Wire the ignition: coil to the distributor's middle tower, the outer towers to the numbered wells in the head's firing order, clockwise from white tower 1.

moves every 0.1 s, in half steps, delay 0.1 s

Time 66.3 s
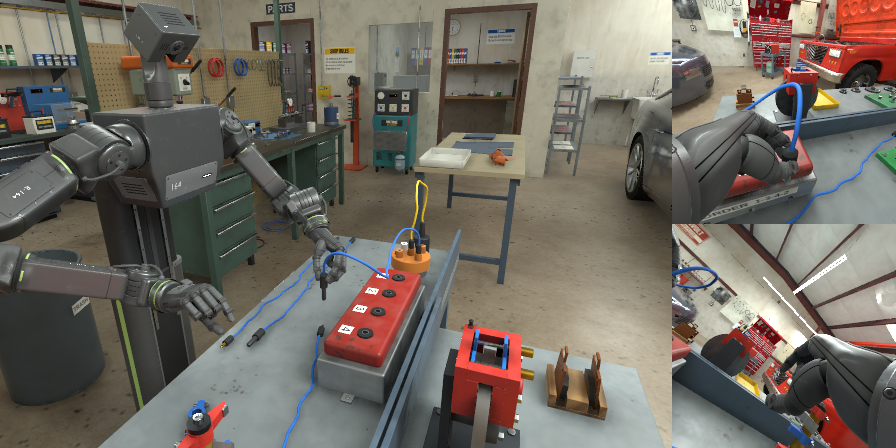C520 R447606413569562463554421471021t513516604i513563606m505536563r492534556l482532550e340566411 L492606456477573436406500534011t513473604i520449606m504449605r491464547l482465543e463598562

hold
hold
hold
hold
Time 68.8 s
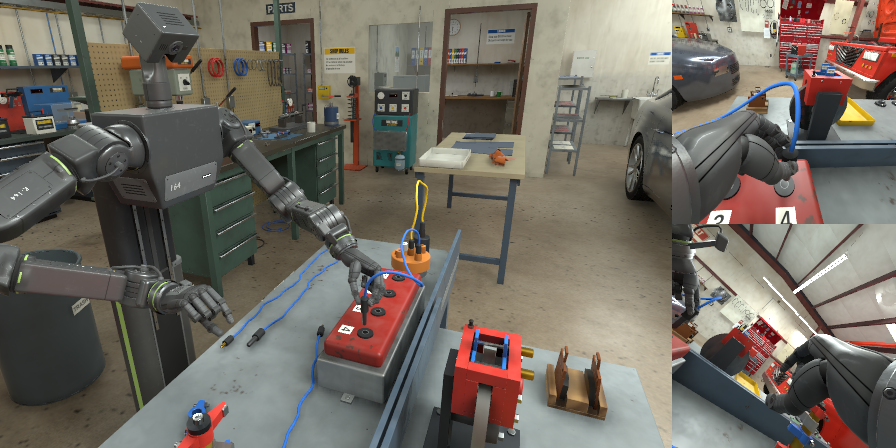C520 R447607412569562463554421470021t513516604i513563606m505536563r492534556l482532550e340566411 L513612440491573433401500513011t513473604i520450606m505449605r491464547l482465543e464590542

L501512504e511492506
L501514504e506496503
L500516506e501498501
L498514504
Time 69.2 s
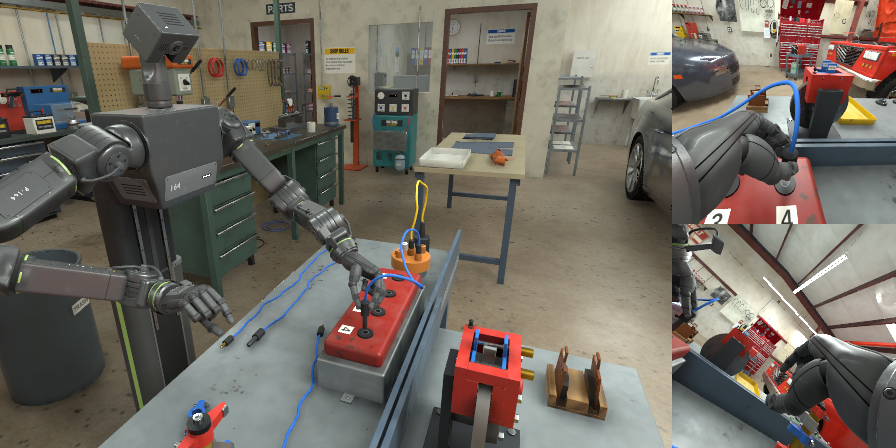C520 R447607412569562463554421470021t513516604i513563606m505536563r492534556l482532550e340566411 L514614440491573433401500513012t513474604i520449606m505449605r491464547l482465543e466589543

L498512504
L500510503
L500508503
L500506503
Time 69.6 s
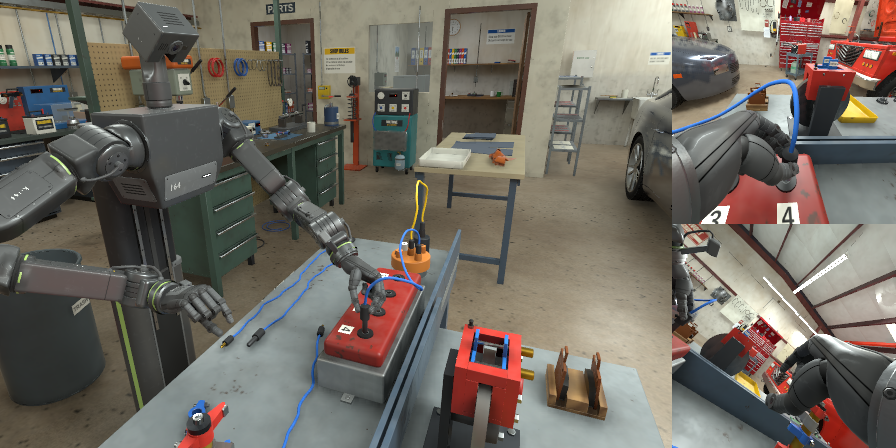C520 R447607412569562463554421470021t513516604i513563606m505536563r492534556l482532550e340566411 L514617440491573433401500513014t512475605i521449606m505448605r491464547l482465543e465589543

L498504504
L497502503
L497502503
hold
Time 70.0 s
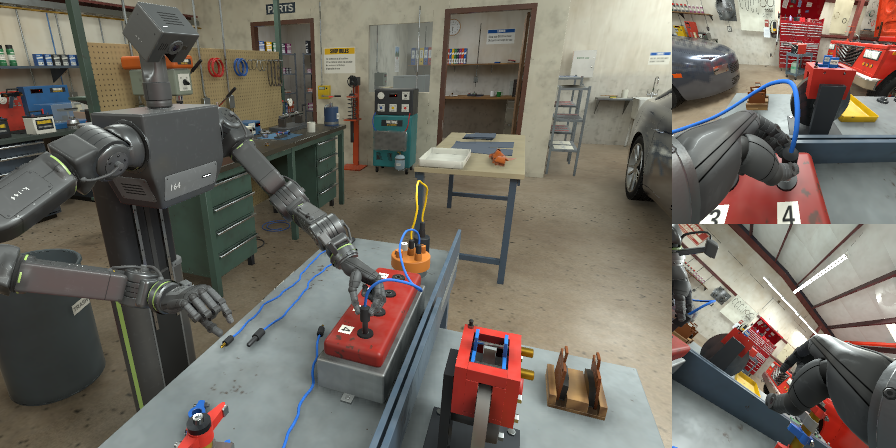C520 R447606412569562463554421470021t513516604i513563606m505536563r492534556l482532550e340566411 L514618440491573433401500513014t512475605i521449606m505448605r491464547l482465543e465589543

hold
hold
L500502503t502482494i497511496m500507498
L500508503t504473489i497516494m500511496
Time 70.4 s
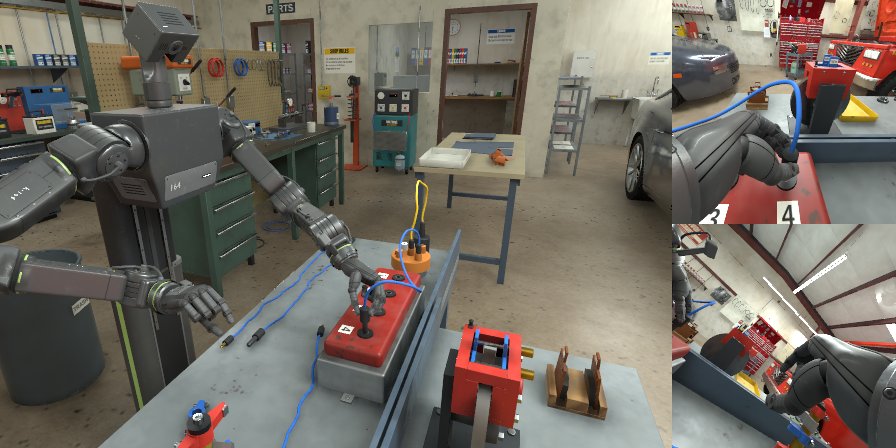C520 R447607412569562463554421470021t513516604i513563606m505536563r492534556l482532550e340566411 L514618440491573433401500513014t512475605i521449606m505448605r491464547l482465543e465589543

L500514503t504470486i497518492m500513494
L499520501
L499522501
L499524501t504470487
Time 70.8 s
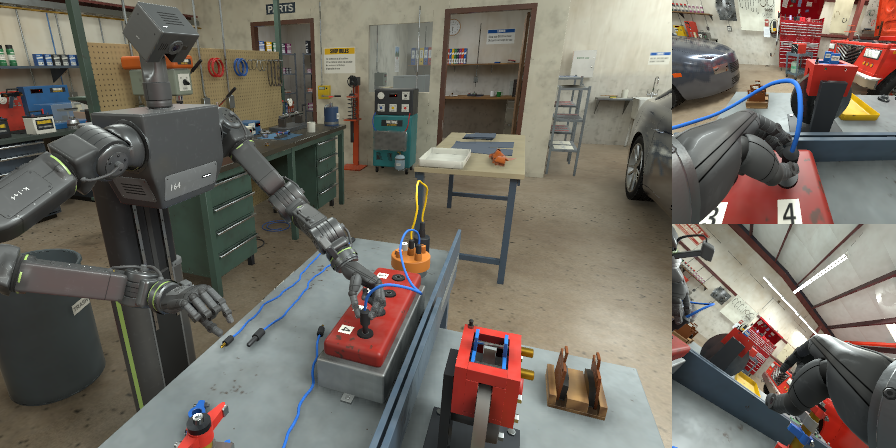C520 R447606412569562463554421470021t513516604i513563606m505536563r492534556l482532550e340566411 L514620440491573433401500513013t513475604i523450605m506449605r491464547l482465543e464590543

L499528501t504466484i493519492m499514493e497502497
L499532501500498500500t505463480i493521490m499516492e500500497
L500532500t505460477i492522489m498518491e501498499
L497532500i492523488e501496499
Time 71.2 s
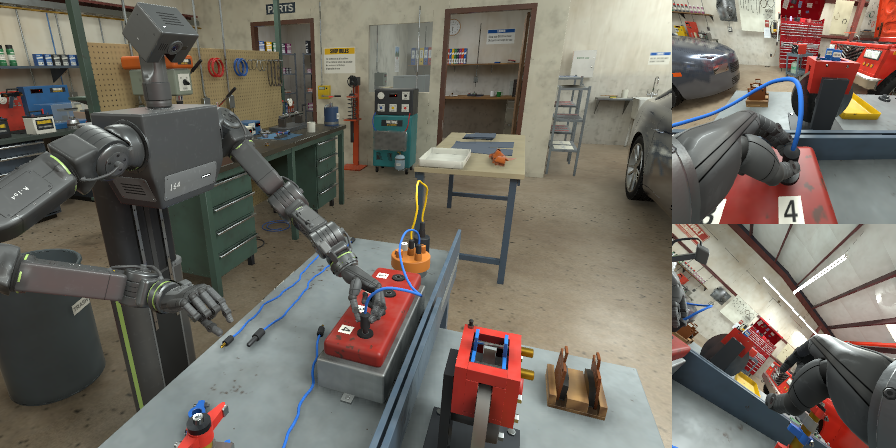C520 R447606413569562463554421471021t513516604i513563606m505536563r492534556l482532550e340566411 L514623440492573432401500513013t515474604i522449606m509448605r491464547l482465543e464590542

L497536500i495522489m495519490
L499540501501500501500
L500532497
L499526499
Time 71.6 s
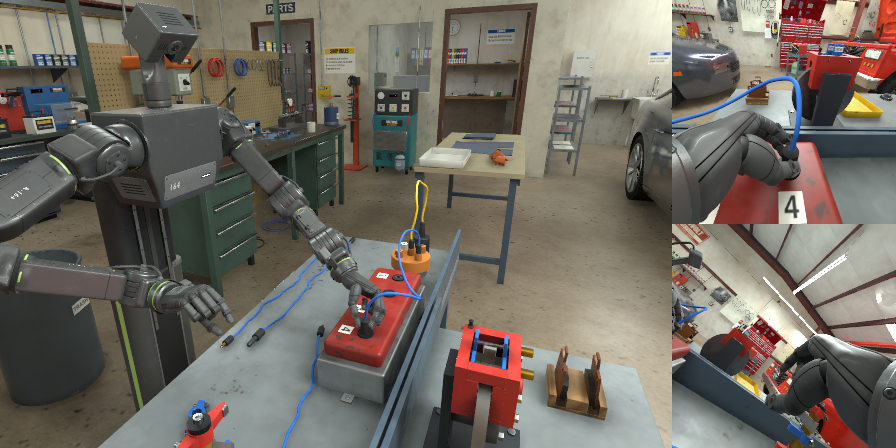C520 R447606412569562463554421470021t513516604i513563606m505536563r492534556l482532550e340566411 L514626440492572432401501513012t514474604i523450606m506448605r491464547l482465543e465589542

L497528500
L500530500e499498493
Le500498494
hold
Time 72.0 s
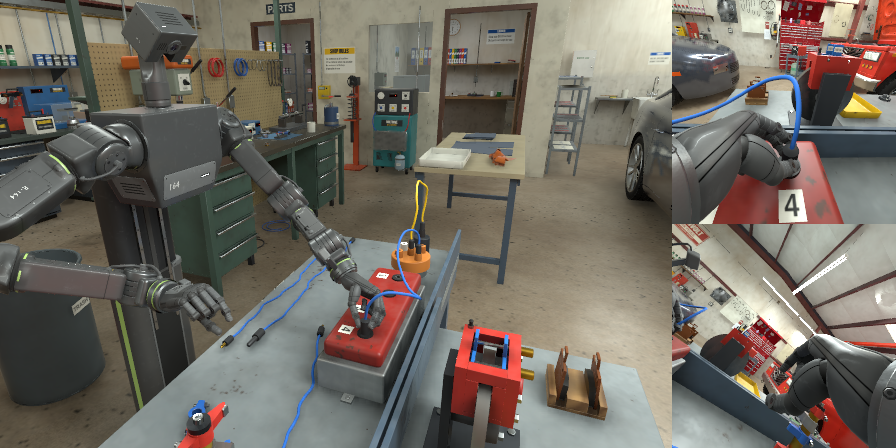C520 R446606413569562462554421471021t513516604i513563606m505536563r492534556l482532550e340566411 L514626440492572431401501513012t515473604i524449606m507447605r491464547l482465543e465589542

L501522499
L500516497e504494499
L500510497
L499506499
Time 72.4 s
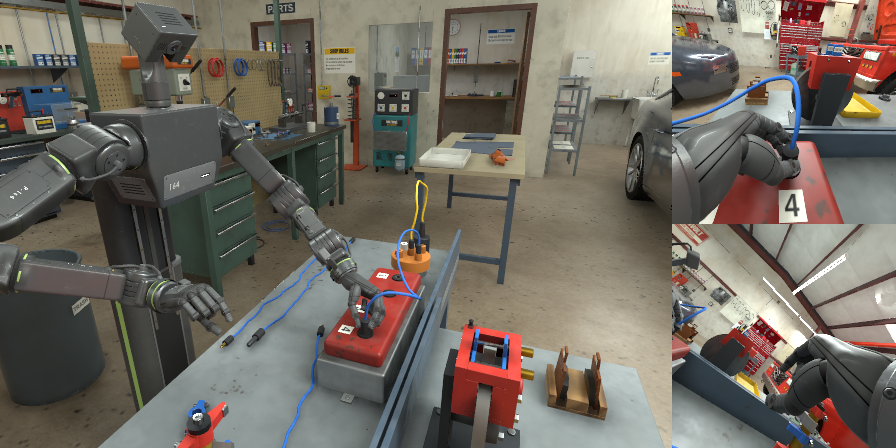C520 R446606413569562462554421471021t513516604i513563606m505536563r492534556l482532550e340566411 L514626440492572431401501513012t515473604i524449606m507447605r491464547l482465543e466589543

hold
hold
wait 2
L500506500t501479492i495511496m499511496
Lt501500500i500501500m500501500
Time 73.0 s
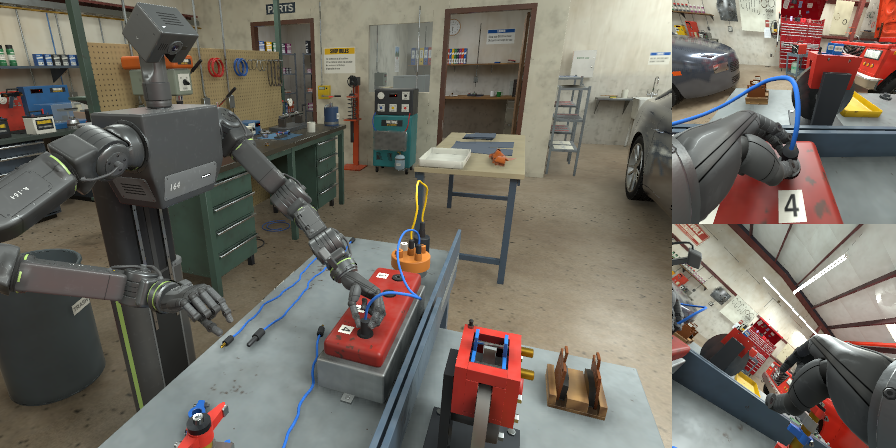C520 R447606412569562463554421470021t513516604i513563606m505536563r492534556l482532550e340566411 L514626440492573432401500513013t514473604i523449606m506447605r491464547l482465543e466588543

Lt500501500i501499500m500499500
L499506499t500501500i501499500m500498500
Lt500500499i500498499m500497500
L497498503t500501499i500497499m500497500
L499496514501500499500t499507500i499491500m500491500r500502502l500500502
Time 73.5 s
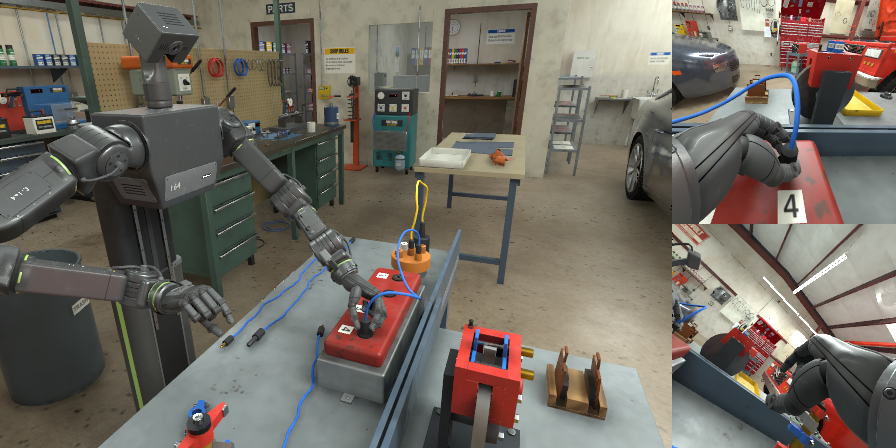C520 R447607412569562463554421470021t513516604i513563606m505536563r492534556l482532550e340566411 L514627440491573432401500513018t515477604i524447606m506445605r491464547l482465543e466588543

L500494527503502494500t498510500i498489500m500491500r500501502l500501503
L498490542505504487500t498507500i498492500m499494500r500501505l501503503
L491488552508506479500t499503500i497497500l501501504
L476488557510510469500l500500503
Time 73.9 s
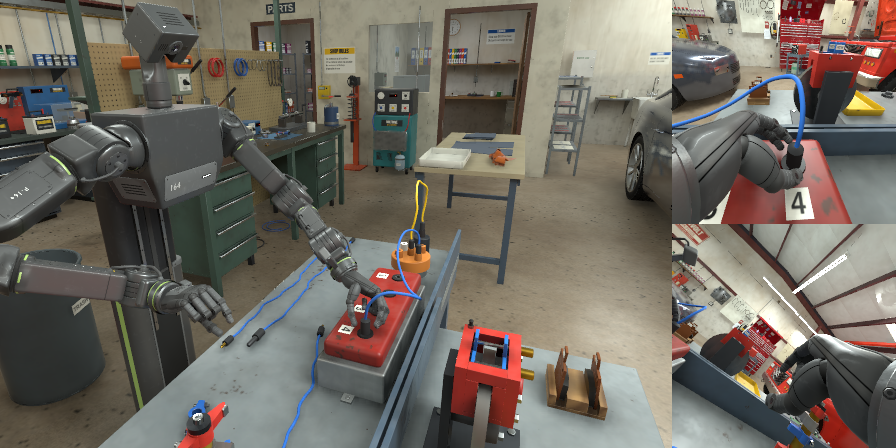C520 R447606412569562463554421470021t513516604i513563606m505536563r492534556l482532550e340566411 L514626443493574433401503513036t513485604i522436605m506436605r491465550l482467546e467589546

L462488554515512460500r500500502l500500502
L451490556518516451500
L442490558521516446500r500500502l501500501e494522568
L438492565521518443500l501500501
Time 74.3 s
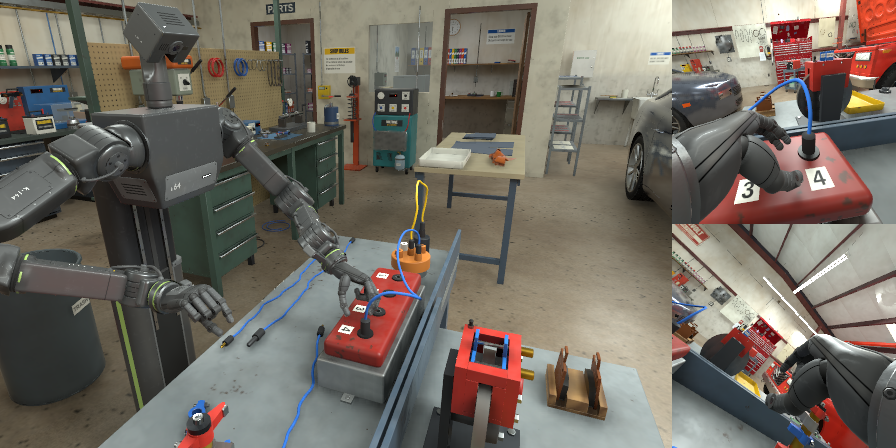C520 R447606412569562463554421470021t513516604i513563606m505536563r492534556l482532550e340566411 L509625452505579439404521520037t513485604i520436605m505436605r491465554l482467549e467594557

L433494572522518442500
L431494579522518442500r500501501
L431496582522518442500e488512584
L431496585521518440500e488506584
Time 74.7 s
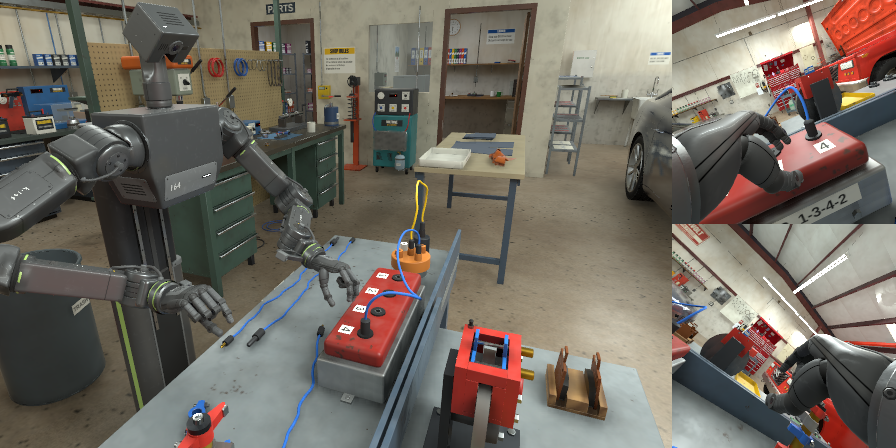C520 R447606412569562463554421470021t513516604i513563606m505536563r492534556l482532550e340566411 L500624463526582448418547534037t513485604i520436605m505436605r491466555l482467550e465597570

L434496590522514442500
L446490607516494453500
L459484624509470465500
L471476635501450477500e426534570
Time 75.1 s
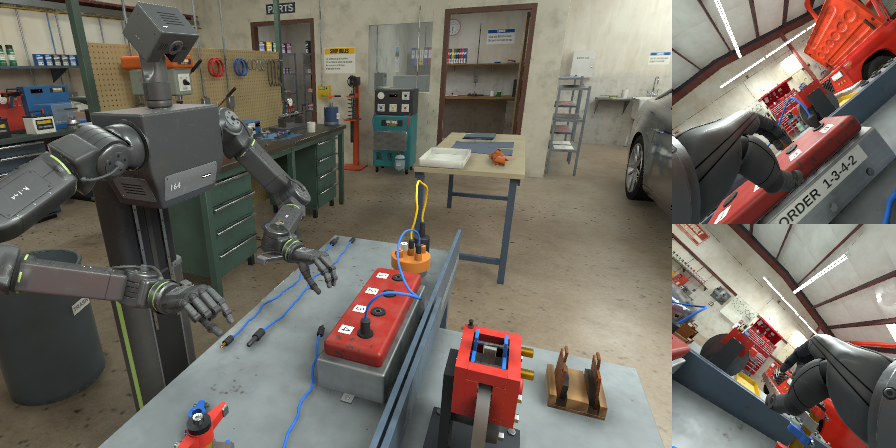C520 R447606412569562463554421470021t513516604i513563606m505536563r492534556l482532550e340566411 L490622478548576455439565546037t513485604i520436605m505436605r491466556l482467550e462598583

L480472638498440483500e401546561
L486474624496442487500e390548549
L491480606496450490500e397540535
L495488569496466493500e426526519
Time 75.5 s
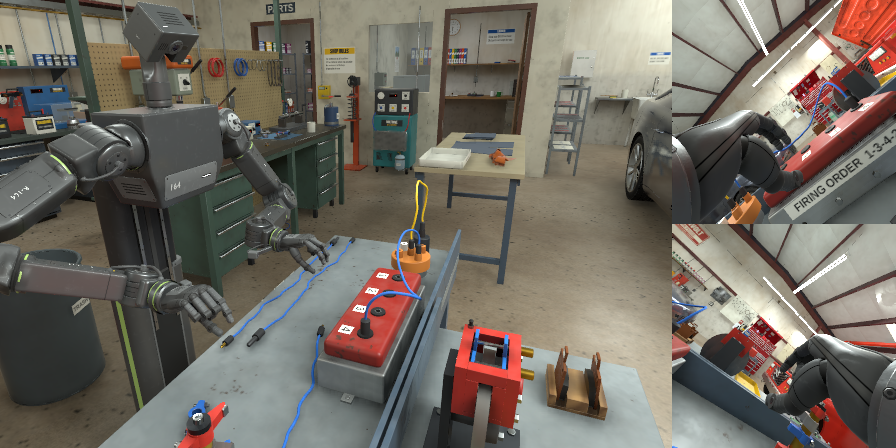C520 R447606412569562463554421470021t513516604i513563606m505536563r492534556l482532550e340566411 L486618499566569471437572528037t513485604i520436605m505436605r491466556l482467550e449604594

L498496537e459514508
L501500516e482508501
hold
hold
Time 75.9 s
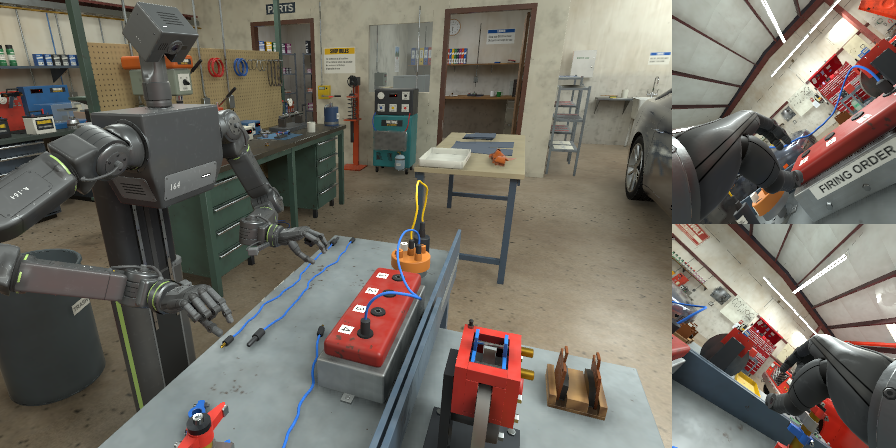C520 R447606412569562463554421470021t513516604i513563606m505536563r492534556l482532550e340566411 L486616507571567480435574518037t513485604i520436605m505436605r491466556l482467550e440608597

hold
B500497500
B500488500
B500474500
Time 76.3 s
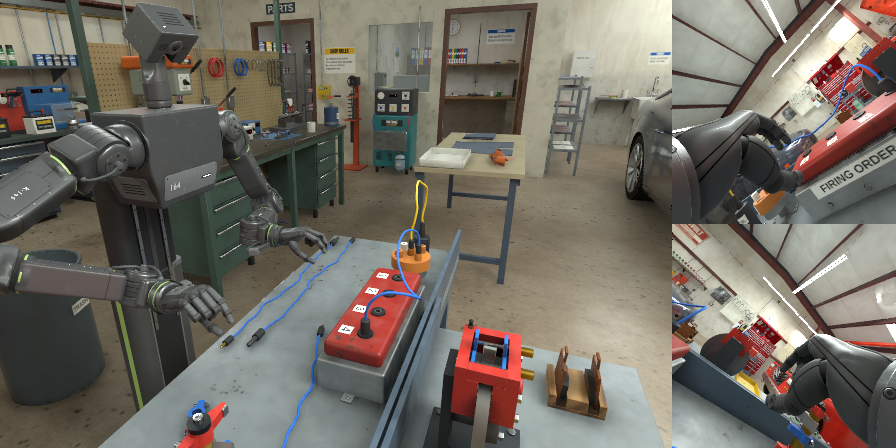C520 R447606412569562463554421470021t513516604i513563606m505536563r492534556l482532550e340566411 L486616508572567480435574517037t513485604i520436605m505436605r491466556l482467550e439608597

B499462500
B499452500
B499446500
B499444501
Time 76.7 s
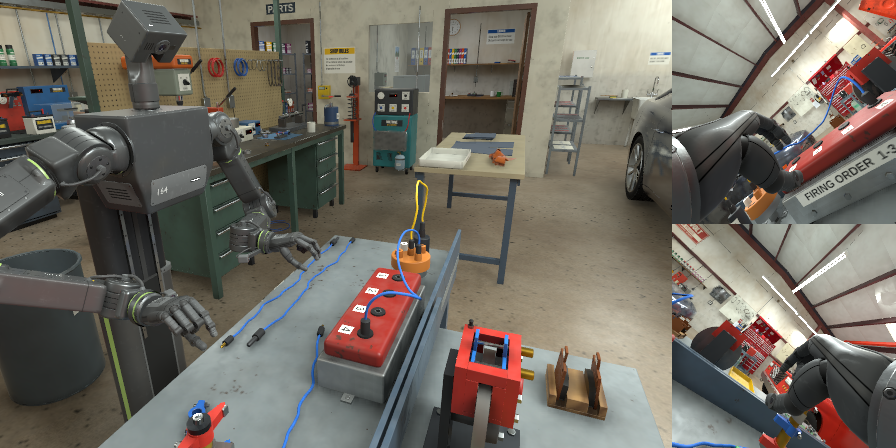C520 R441606399569562462554421470021t513516604i513563606m505536563r492534556l482532550e334566397 L480616495572567480435574517037t513485604i520436605m505436605r491466556l482467550e433608583

B499447501
L500500506500500500500 B500452500
B500461500
B500472500
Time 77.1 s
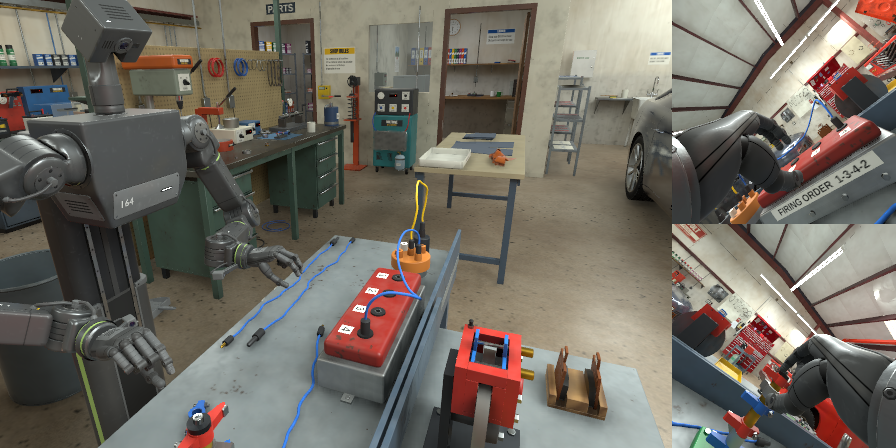C520 R431607377569562463554421470021t513516604i513563606m505536563r492534556l482532550e324566377 L470616473572567481436574517037t513485604i520436605m505436605r491466556l482467550e424608563

B499485500
hold
hold
hold
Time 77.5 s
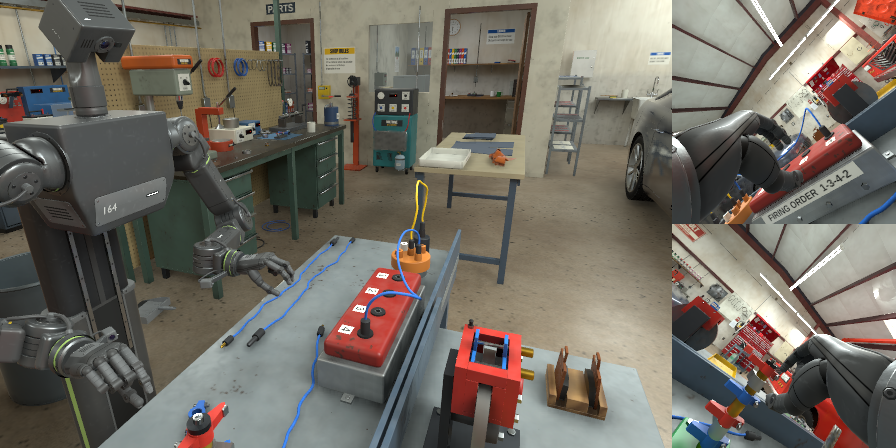C520 R428607370569562463554421470021t513516604i513563606m505536563r492534556l482532550e321567370 L467616466572567481436574518037t513485604i520436605m505436605r491466556l482467550e420608556

hold
hold
hold
hold
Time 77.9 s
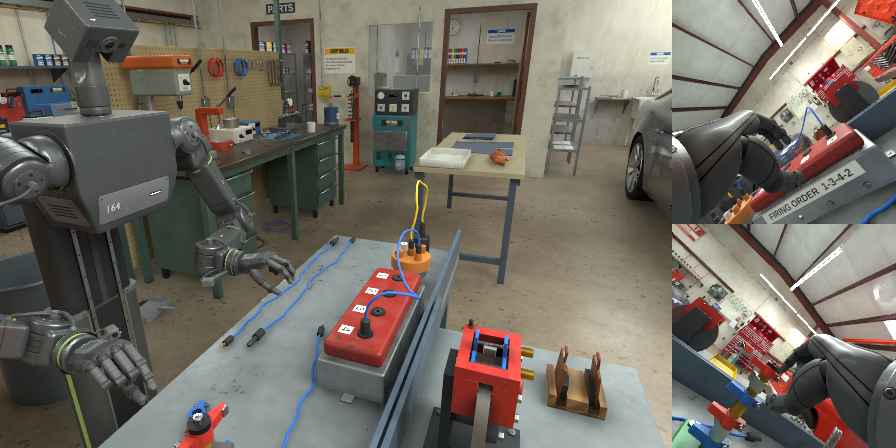C520 R428607371569562463554421471021t513516604i513563606m505536563r492534556l482532550e321566370 L468617467572567481435574517037t513485604i520436605m505436605r491466556l482467550e421608556

hold
hold
hold
hold
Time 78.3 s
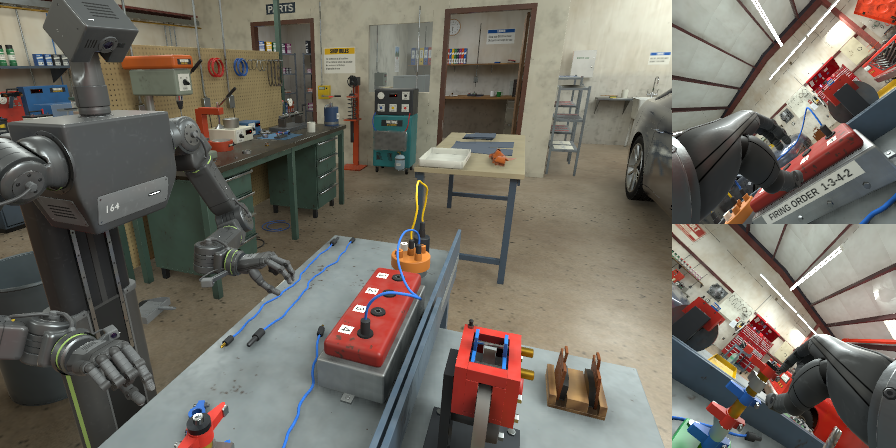C520 R428606371569562463554421471021t513516604i513563606m505536563r492534556l482532550e321566370 L467617467572567481435574517037t513485604i520436605m505436605r491466556l482467550e420608556

hold
Lt499503501i499496501m500505498
Lt499511502i497487502m499517489
Lt500519501i496480500m499526472
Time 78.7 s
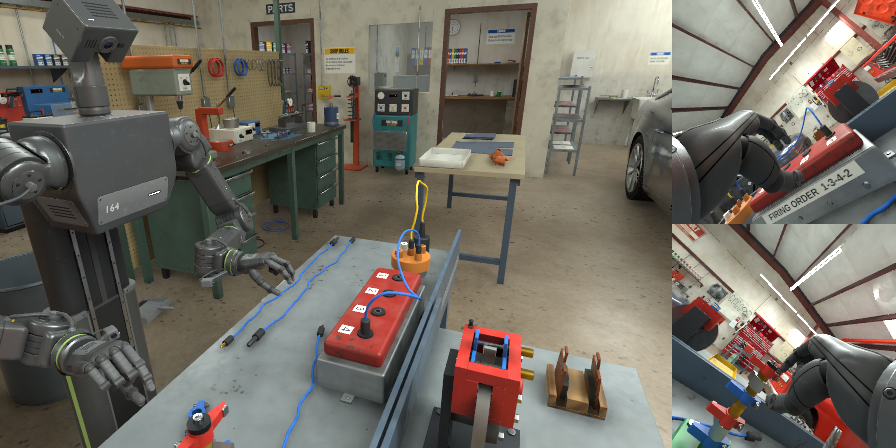C520 R428607371569562463554421470021t513516604i513563606m505536563r492534556l482532550e321566370 L467617466572567481435574517037t513485604i520436605m505436605r491466556l482467550e420608556

Lt501520498i495481497m500520465
Lt500514497i495489496m501509472
Lt500507498m501502489
Lm500501495
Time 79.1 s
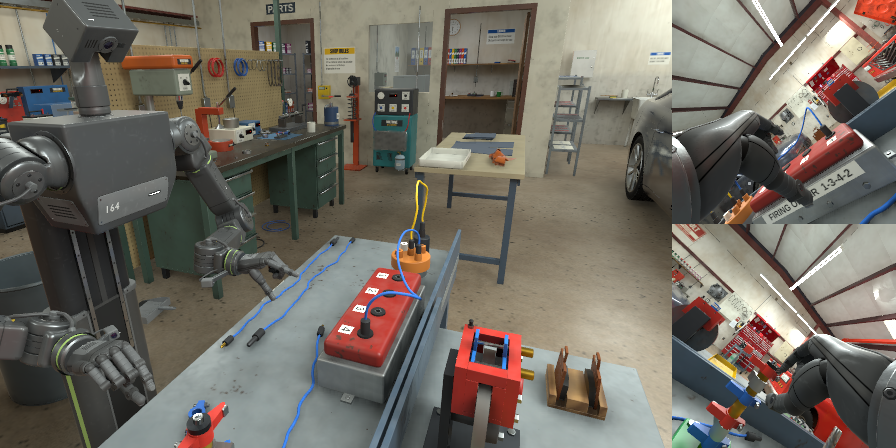C520 R428607371569562463554421470021t513516604i513563606m505536563r492534556l482532550e321566370 L467617467572567481435574517057t513508604i514413605m505463568r491466556l482467550e420608556

Lm500500497
hold
Rt500499500i500502500m500500501
Rt500492501i501510501m499502513
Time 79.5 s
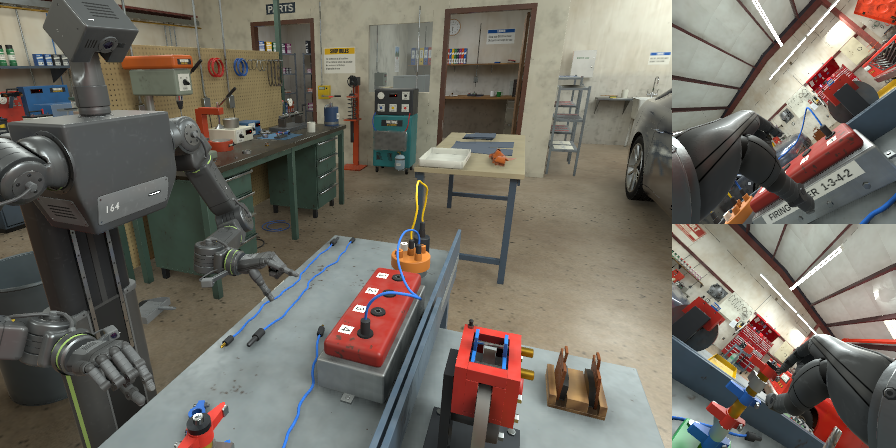C520 R428607371569562463554421470021t513516604i513563606m505536563r492534556l482532550e321566370 L467617467572567481435574517059t513511603i513414605m505463562r491466556l482467550e420608556

Rt500483501i504519501m498515532
Rt500477499i505519499m499542538
Rt500481498i506515497m501549526
Rm502537509
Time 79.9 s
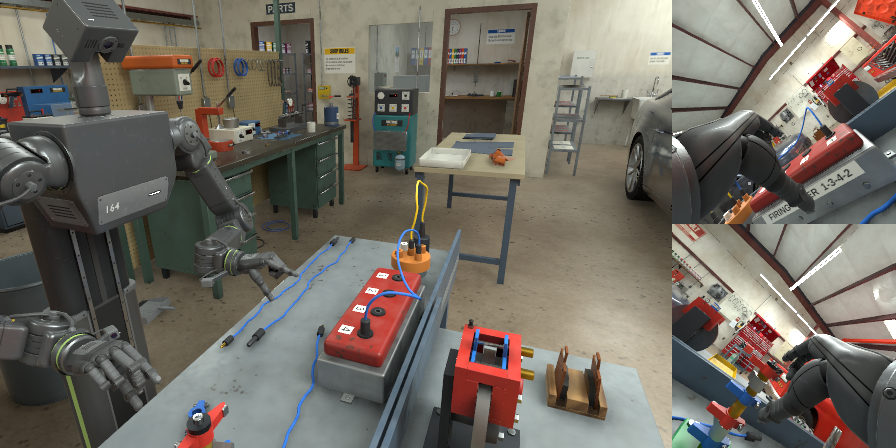C520 R428607371569562463554421470064t513496605i517582606m504563602r492534556l482532550e321566370 L467617467572567481435574517059t513511603i513414605m505463562r491466556l482467550e420608556

Rt500496499
hold
Rm500502500
Lt500498500i500502500
L503504503504498504500t500493501i500507500
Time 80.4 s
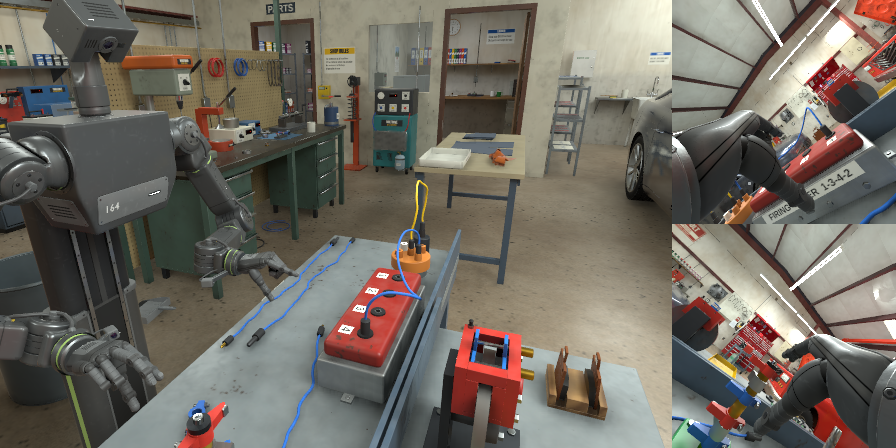C520 R428607371569562463554421470081t513489603i520585606m505589605r492534556l482532550e321566370 L467617467572567481435574517059t513511603i513414605m505463562r491466556l482467550e420608556

L510512505508496509500t500488501i500511500e489506491
L518524508516492518500t500485501e475514482
L526536511523488525500t500487500i500509499e460522468
L536548513531482534500t500488500i500511500e454528453
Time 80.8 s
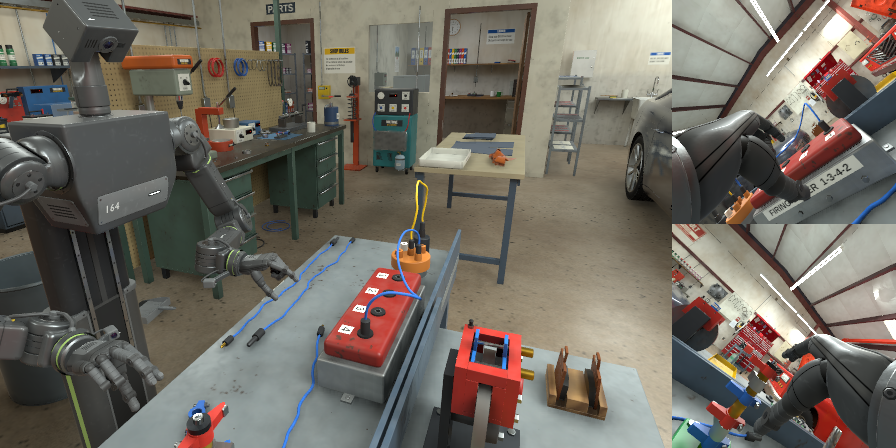C520 R428607371569562463554421470081t513489603i520585606m505590605r492534556l482532550e321566370 L469618467569571485432571519041t513499605i513426605m505463562r491466556l482467550e419609554

L543556515538480539500t500497500i500503500e455530433
L547562516542478543500t500485498i501514498m500500499r500500499l500500499e460528418
L549566518542478546500t500498500i500503500m500500501r501500500l500500501e470522408
L550566516542478546500t500497500i500502500m500500501l500500501e469516392
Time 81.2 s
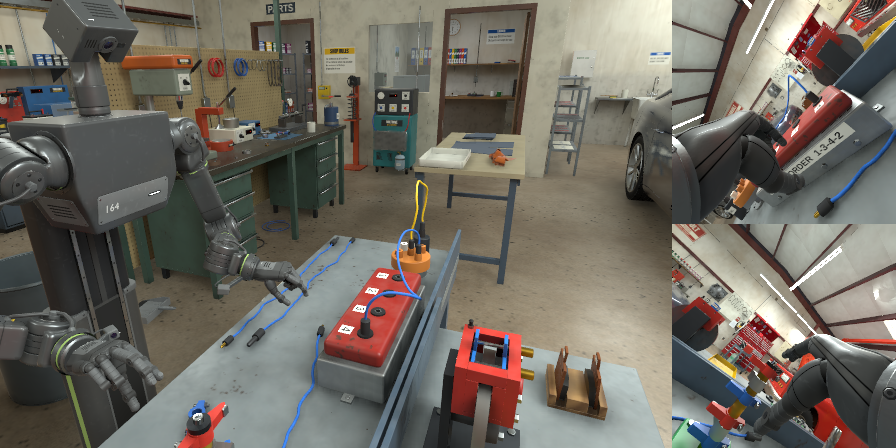C520 R428607371569562463554421470081t513489603i520585606m505590605r492534556l482532550e321566370 L475627470554584506417552523025t513487604i513436605m505463562r491466555l482467550e412613545

L549566515542478546500t501491499i501509499m500500499r500500499l501500500e469510377
L543564512538480541500t500501500i500499500m500500499r499500500l501500500e470502373
L536560510534482537500t499502500m500500501l500499500e480494383
L527548508527486530500t499504501m500500501r500500501l499500500e493490406
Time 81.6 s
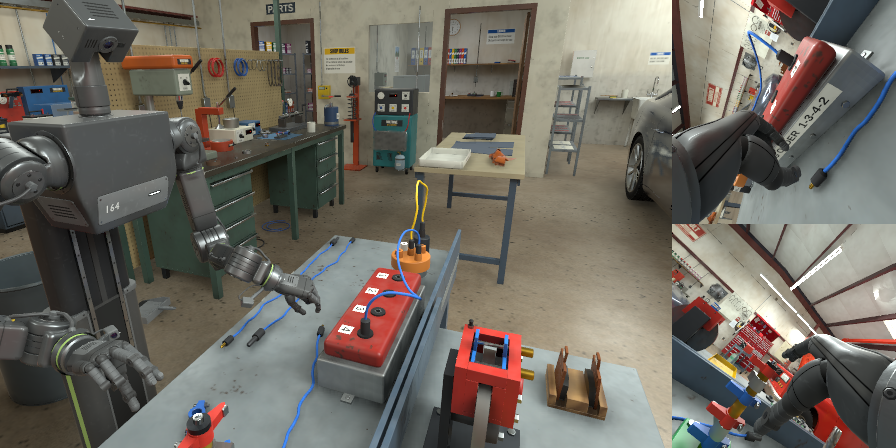C520 R428607371569562463554421470081t513489603i520585606m505590605r492534556l482532550e321566370 L483639473530590532405524521013t513480604i514443605m505463561r492466555l483467550e407615527

L518536505520490522500e500488429
L511524503513494515500e504490453
L507514502510496508500l501500500e503492470
L503508503
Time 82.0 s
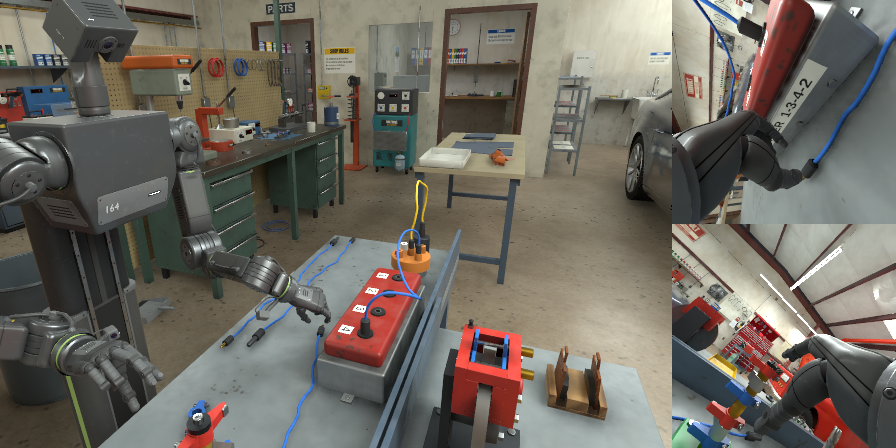C520 R428607371569562463554421470081t513489603i520585606m505590605r492534556l482532550e321566370 L486646474514588545402507516020t512484605i513438605m505463563r492466556l481467550e407614514

hold
hold
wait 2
L500506506
L499516511e508502515
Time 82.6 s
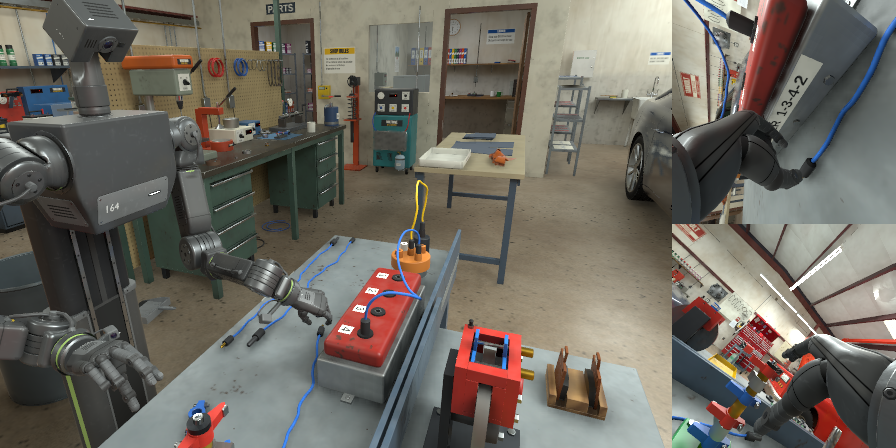C520 R428607371569562463554421470081t513489603i520585606m505590605r492534556l482532550e321566370 L487647474512587548401505515020t512484605i513438605m505463563r492466556l482467550e407613512

L502532520499500501500e516504529
L503542524e521506538
L503544524497498500500e517504533
L502536520
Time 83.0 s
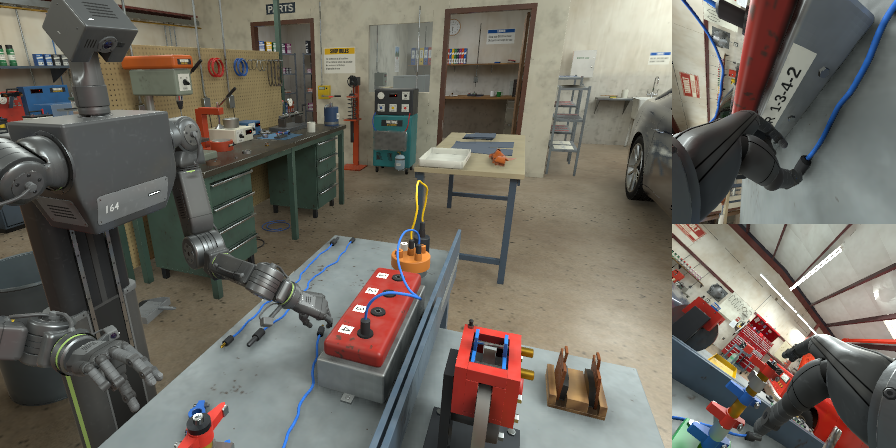C520 R428607371569562463554421470081t513489603i520585606m505590605r492534556l482532550e321566370 L487651476512587547401505515020t512484605i513438605m505463563r492466556l482467550e408614516

L501524513
L500516508500500500500
hold
hold
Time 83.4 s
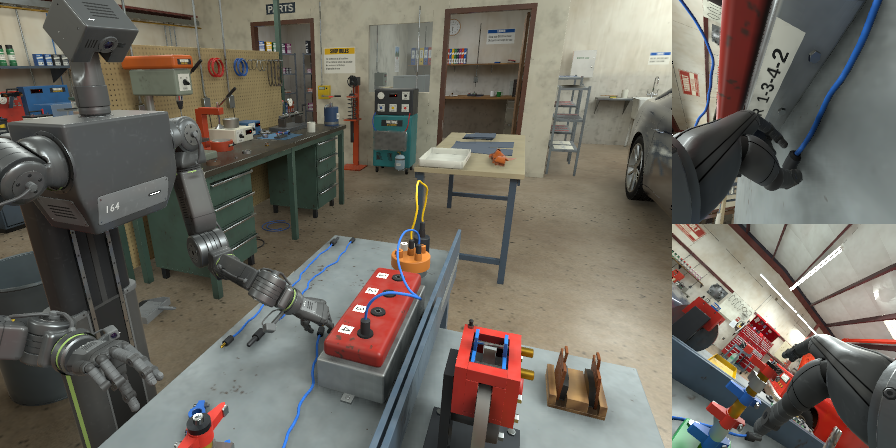C520 R428606371569562463554421471081t513489603i520585606m505590605r492534556l482532550e321566370 L487656478512588547401505514020t512484605i513438605m505463563r492466556l482467550e410614519

hold
hold
L500500503t500494499i499504500
L500502503
Lt500495500i500504500
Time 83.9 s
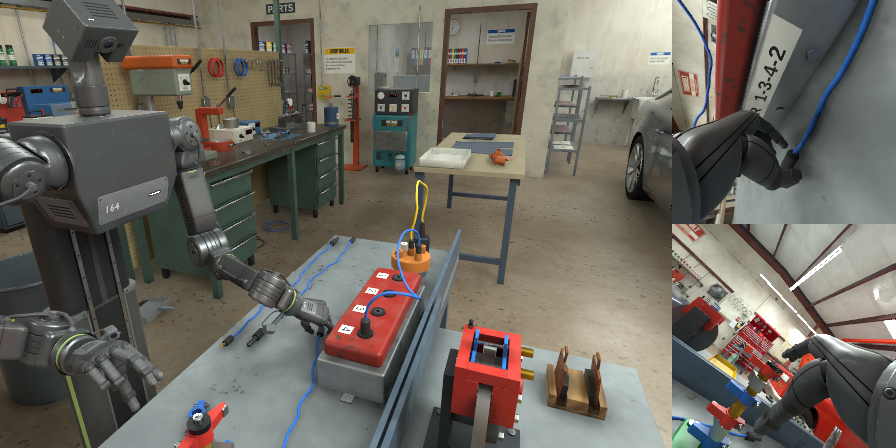C520 R428607371569562463554421470081t513489603i520585606m505590605r492534556l482532550e321566370 L487657479512587547401505515017t512481604i512439605m505464562r492466556l482467550e410614519

L500502503t500497500i500504500
L500502503t500497500i500504500
Lt500496500i500504500
Li500504500
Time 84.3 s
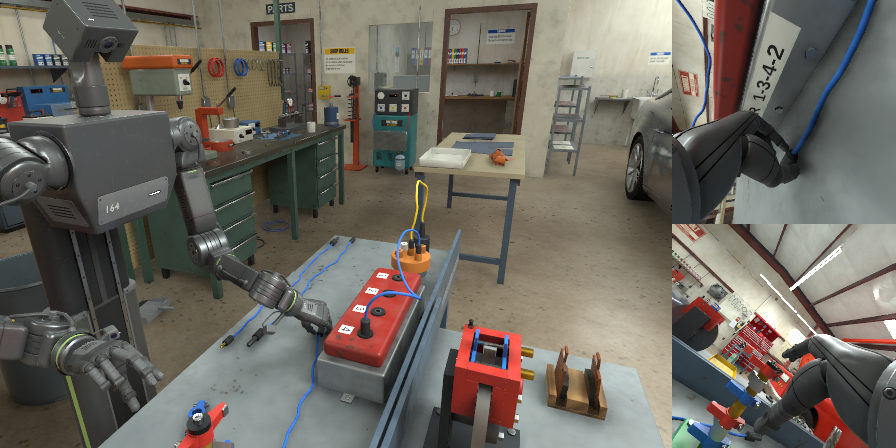C520 R428607371569562463554421470081t513489603i520585606m505590605r492534556l482532550e321566370 L487657479512587547401505515010t513476604i513444605m505464562r492466556l482467550e410614519

Lt500497500i500505500
Lt500496500i500505500
Lt501500500i500501500
Lt501493498i501507498m500500499r500500499l500500499
